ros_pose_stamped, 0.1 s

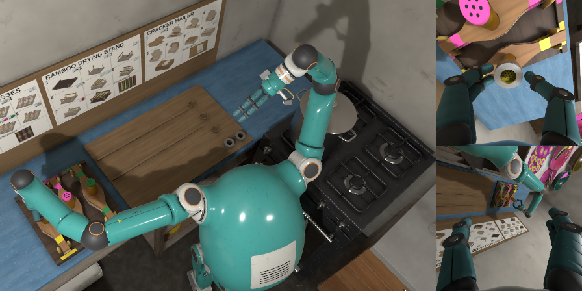R 182 37 636, 0 67 -75, -64 58 51, 126, tips 0 -75 146, 12 74 147, -12 74 147. L 283 714 149, 1 -2 -100, -99 17 -1, 52, tips 0 35 145, 12 -34 146, -12 -34 147. Base. Camera -459 524 1600, 46 -31 -83, -37 -92 13
right_pose: {position: {x: 0.1818, y: 0.0368, z: 0.6357}, orientation: {x: -0.317, y: 0.879, z: 0.335, w: 0.122}}
right_gripper: {position: 0.1261}
right_thumb: {thumb_x: 0.0000, thumb_y: -0.0749, thumb_z: 0.1456}
right_index: {index_x: 0.0115, index_y: 0.0737, index_z: 0.1467}
right_middle: {middle_x: -0.0115, middle_y: 0.0737, middle_z: 0.1467}
left_pose: {position: {x: 0.2832, y: 0.7144, z: 0.1490}, orientation: {x: 0.645, y: -0.764, z: 0.010, w: 0.003}}
left_gripper: {position: 0.0516}
left_thumb: {thumb_x: 0.0000, thumb_y: 0.0350, thumb_z: 0.1450}
left_index: {index_x: 0.0115, index_y: -0.0338, index_z: 0.1463}
left_middle: {middle_x: -0.0115, middle_y: -0.0336, middle_z: 0.1465}
base: {forward: 0.0000, left: 0.0000, turn_left: 0.000}

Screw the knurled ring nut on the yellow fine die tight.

right_pose: {position: {x: 0.1816, y: 0.0370, z: 0.6358}, orientation: {x: -0.317, y: 0.879, z: 0.335, w: 0.122}}
right_index: {index_x: 0.0115, index_y: 0.0736, index_z: 0.1468}
right_middle: {middle_x: -0.0115, middle_y: 0.0736, middle_z: 0.1468}
left_pose: {position: {x: 0.2833, y: 0.7144, z: 0.1490}, orientation: {x: 0.675, y: -0.738, z: 0.010, w: 0.003}}
left_gripper: {position: 0.0512}
left_thumb: {thumb_x: 0.0000, thumb_y: 0.0342, thumb_z: 0.1450}
left_index: {index_x: 0.0115, index_y: -0.0341, index_z: 0.1463}
left_middle: {middle_x: -0.0115, middle_y: -0.0339, middle_z: 0.1465}
